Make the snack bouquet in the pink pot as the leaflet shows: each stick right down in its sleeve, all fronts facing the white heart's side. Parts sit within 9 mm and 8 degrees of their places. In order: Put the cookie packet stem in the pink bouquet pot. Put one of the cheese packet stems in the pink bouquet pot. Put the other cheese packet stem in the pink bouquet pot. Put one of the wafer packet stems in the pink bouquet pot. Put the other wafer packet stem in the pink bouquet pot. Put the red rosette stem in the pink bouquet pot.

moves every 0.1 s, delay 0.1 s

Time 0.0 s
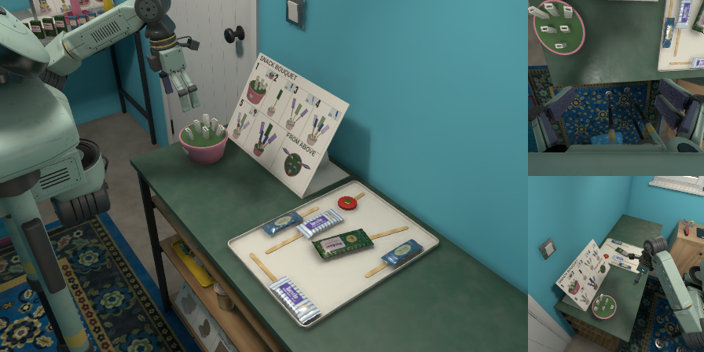C537 R445651528516599497554489417120e358637532

hold
B500499501
B499495504
B498491508
B498486513
B497481517
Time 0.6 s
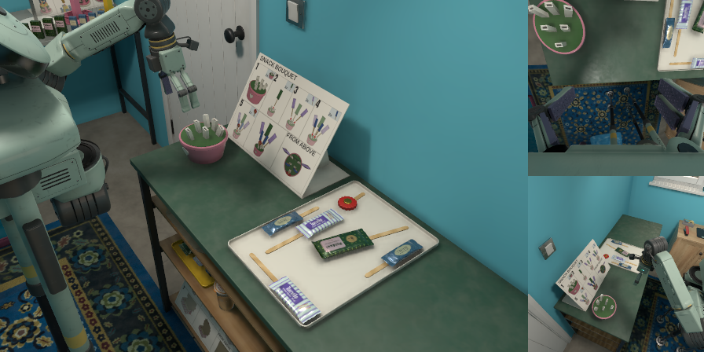C537 R445651527516599497556488418120e357637529

B497477521
B496473524
B495470527
B495466530
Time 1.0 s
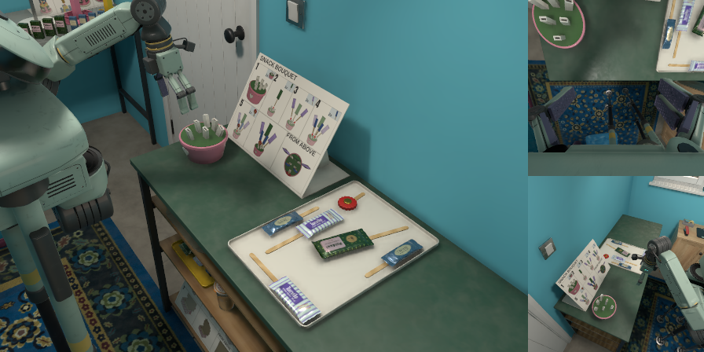C537 R443651524516599498561488422120e355637519

B495464533
B495460536
B494459537
B494457539
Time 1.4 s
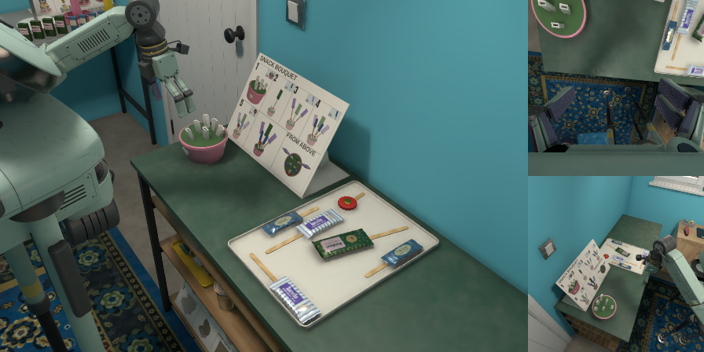C537 R441651519516599499569488428120e354637504

B494457539
B494455541
B494455541
B494456540
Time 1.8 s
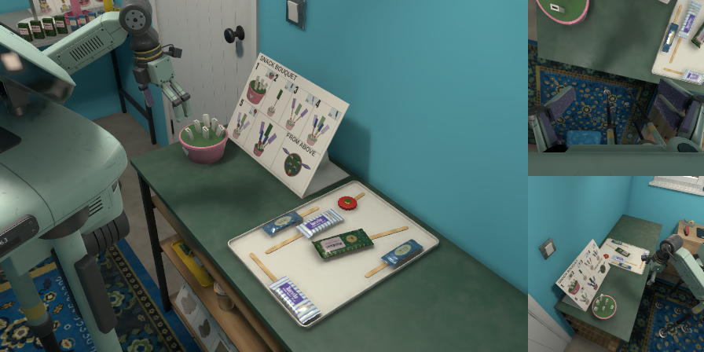C537 R439651512516599501577488437120e354637488

B494457539
B495458538
B495460536
B495463533
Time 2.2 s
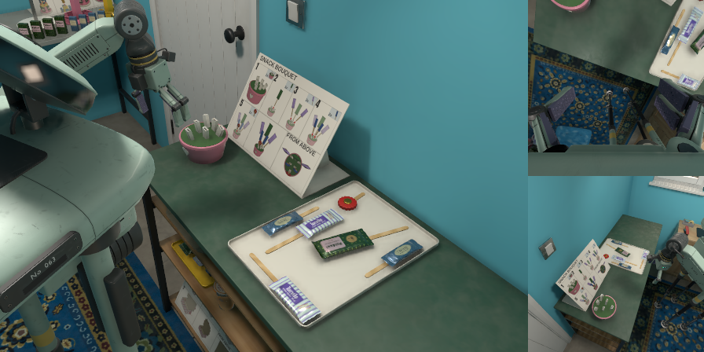C537 R438651506516599503583488446120e357637472

B495467530
B495470528
B496473525
B497477520
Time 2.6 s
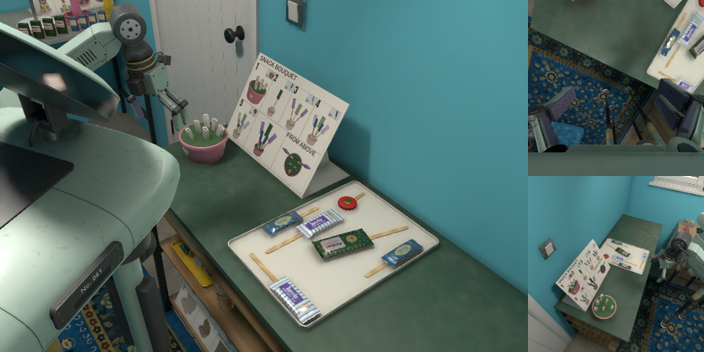C537 R437651501515599505588488454120e359637461

B497481516
B497486513
B498491509
hold
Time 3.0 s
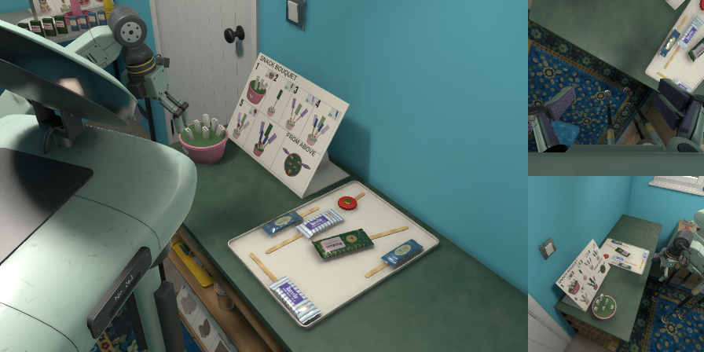C537 R437651498515599505590489458120e361637456

hold
hold
hold
hold
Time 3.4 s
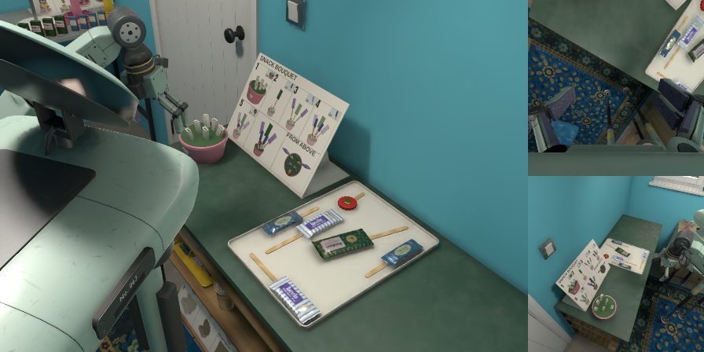C537 R437651498515599505590489458120e361637456

R502501500500501500460
R505502499501504500460e501499501
R519508495503517500460e504495502
R533514492505531501460e508501514
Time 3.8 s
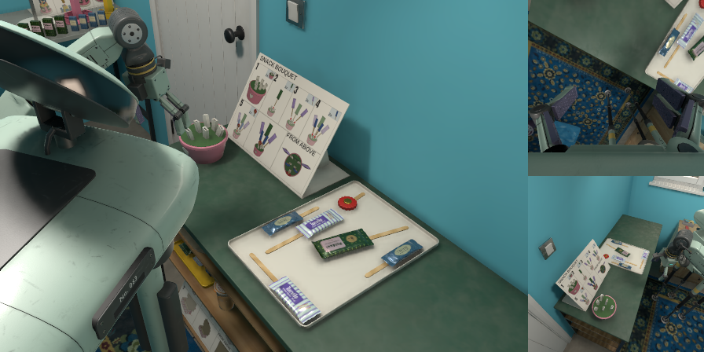C537 R441652498516599506585489449109e362636456

R542518490508542501500
R546520489509547501500e517511532
R547520488510550501500e519506529
R546519488510549501500e524509532
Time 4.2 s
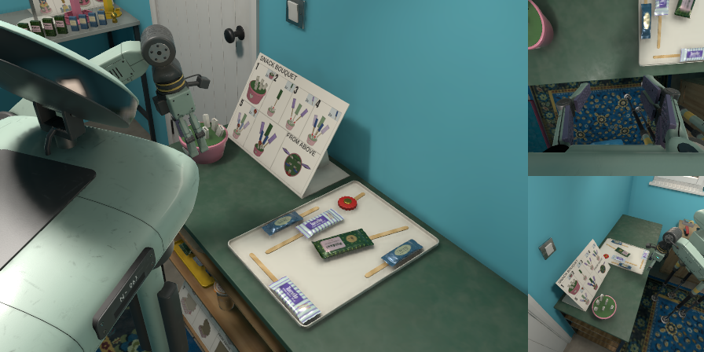C537 R460661493518598507534501406076e369639469

R546519488510548501500
R547520489510549501500
R546520489511549501500
R545519489512548502500
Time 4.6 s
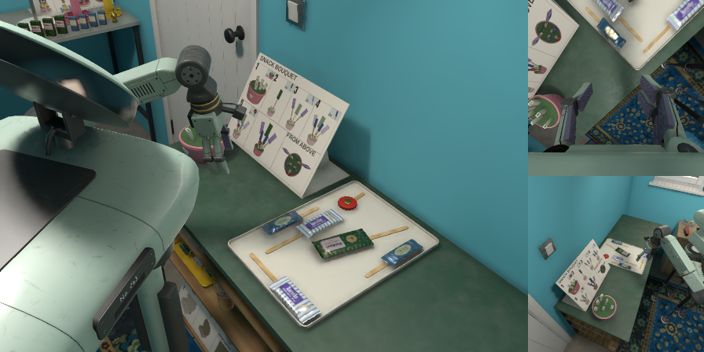C537 R479669488521597508463515408076e383646484

R546519488512548502500
R547519488512548502500
R546520489513548502500
R545520489513547502500
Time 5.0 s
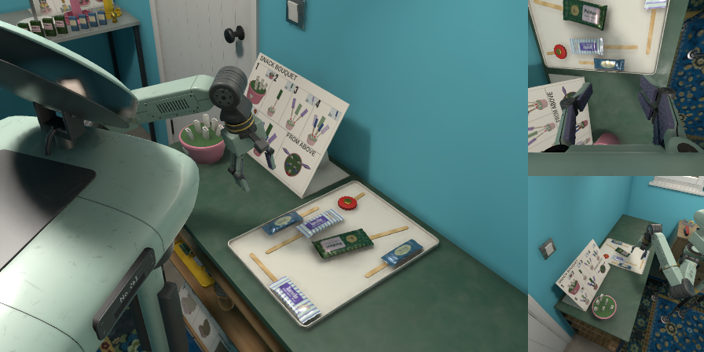C537 R499678482524597509412526460076e403652496

R545519489513547502500
R546519489514547502500
R546520489514547503500
R546521489515548503500
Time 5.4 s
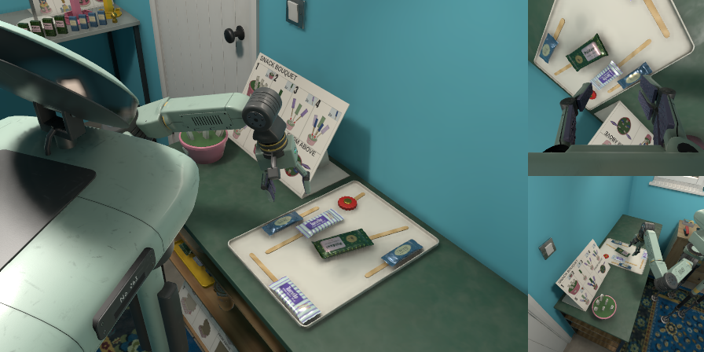C537 R519686477527596510408523531076e422656501

R546521489515547503500
R546521490515545503500
R541521492513539503500
R534521494511532502500
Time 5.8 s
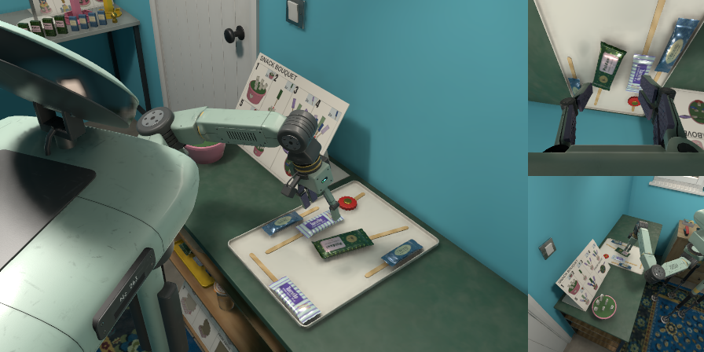C537 R538696472529595511446506584076e440659502

R522518497507521500500
R512514500504509500500
R505509502501502499500
R502505502
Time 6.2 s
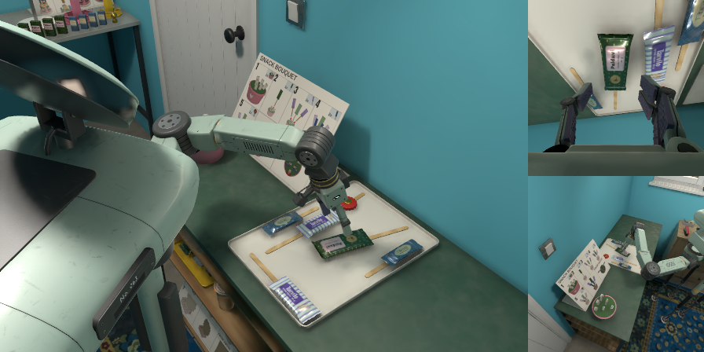C537 R545702471531594512464500593076e445661502

R500502502500500500500
R499500501
hold
hold
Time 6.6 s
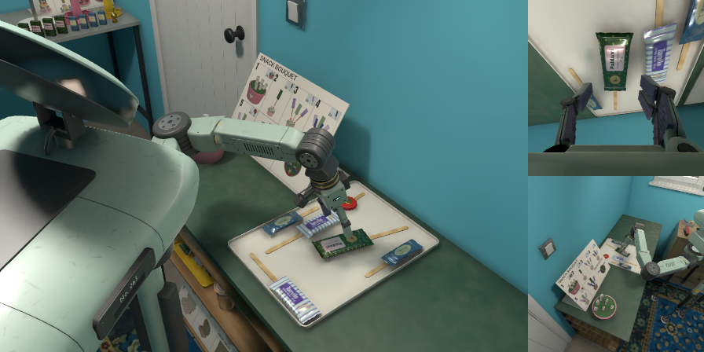C537 R544702471531594512464500593076e445661502

R500500500
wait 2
R502504501
R504509501e502509501
R509518502
R512526503
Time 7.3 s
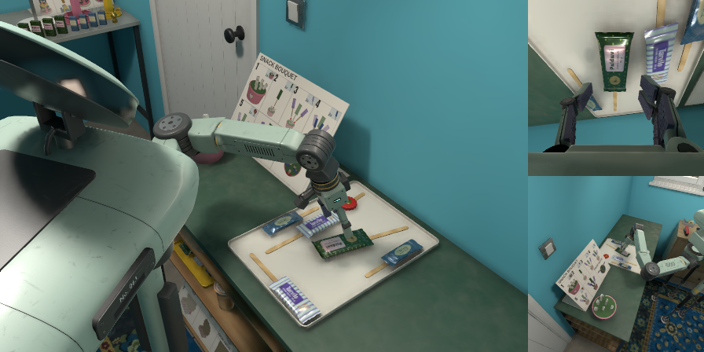C537 R546705472531594512464500593076e446664502

R511529503
R508526503
R504521501
R501518500
